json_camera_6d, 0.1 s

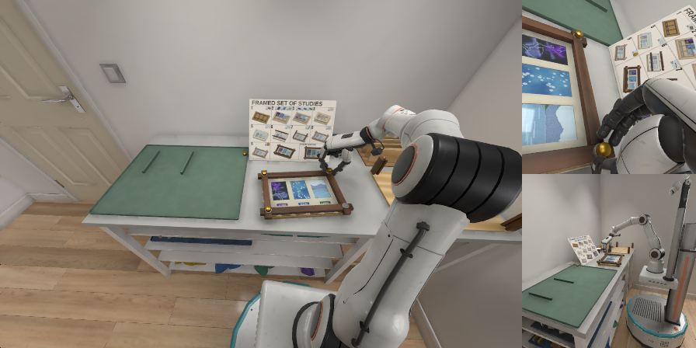R 315 -27 786, 1 70 71, -83 -38 39, 26, tips 22 43 177, 34 90 178, 9 90 178, -14 57 93, -30 56 85. Base. Camera 609, 0 -71 -71
{"arm": {"position": [0.315, -0.027, 0.786], "rotation": [-0.551, 0.600, -0.581, -0.835, -0.385, 0.394], "gripper": 0.026, "thumb": [0.022, 0.043, 0.177], "index": [0.034, 0.090, 0.178], "middle": [0.009, 0.090, 0.178], "ring": [-0.014, 0.057, 0.093], "little": [-0.030, 0.056, 0.085]}, "base": [0.000, 0.000, 0.000]}

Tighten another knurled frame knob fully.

{"arm": {"position": [0.316, -0.026, 0.787], "rotation": [-0.172, 0.692, -0.701, -0.985, -0.118, 0.126], "gripper": 0.027, "thumb": [0.022, 0.043, 0.177], "index": [0.034, 0.090, 0.178], "middle": [0.009, 0.090, 0.178], "ring": [-0.014, 0.057, 0.093], "little": [-0.030, 0.056, 0.085]}, "base": [0.000, 0.000, 0.000]}
